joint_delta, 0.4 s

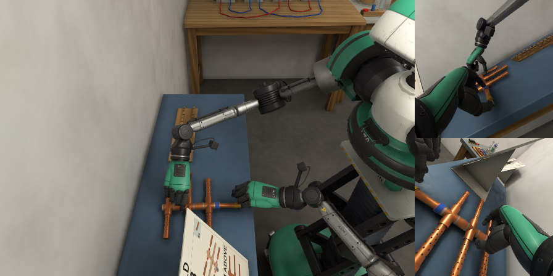R joints 55 23 -46 62 84 -65 -69, 597 -73 42, 15 13 -98, 13 98 15, 23, tips 15 21 124, 16 73 125, 6 44 74, -10 40 65, -21 39 58. L joints 17 31 -62 122 -32 -51 71, 410 -49 53, 47 -32 -82, -81 21 -55, 23, tips 15 -21 124, 15 -73 125, 6 -44 75, -10 -40 66, -21 -39 59. Torso joints 285. Base. Camera 570 479 837, -8 -72 -69, -99 14 -3

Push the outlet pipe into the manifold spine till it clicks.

R497493502484500512477499t500501500i500499500m500500501r500500501l500500501 L500499500498500501501499t500500500i500500500m500500500r500500500l500500500
